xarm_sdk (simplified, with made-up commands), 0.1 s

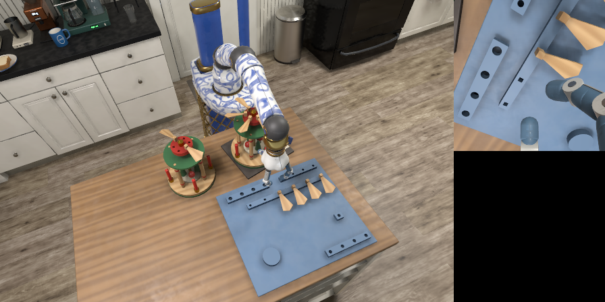R 683 -59 149, 4 0 -100, 100 1 4, 95, tips 0 -115 125, 23 13 147, -23 13 147. Base. Camera 1165 -352 1033, -59 16 -79, 36 93 -8
arm.set_servo_cartesian([682.6, -59.3, 149.4, 177.8, -0.2, 90.6])
arm.set_gripper_position(571)
arm.move_thumb(0.0, -114.8, 124.9)
arm.move_index(22.6, 12.6, 146.7)
arm.move_middle(-22.8, 13.3, 146.7)
base.move(0.0, 0.0, 0.0)

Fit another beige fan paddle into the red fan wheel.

arm.set_servo_cartesian([686.0, -41.8, 100.4, 177.7, -0.6, 90.3])
arm.move_thumb(0.0, -114.7, 124.8)
arm.move_index(22.8, 12.8, 146.8)
arm.move_middle(-22.9, 13.4, 146.7)
base.move(0.1, -0.1, 0.0)
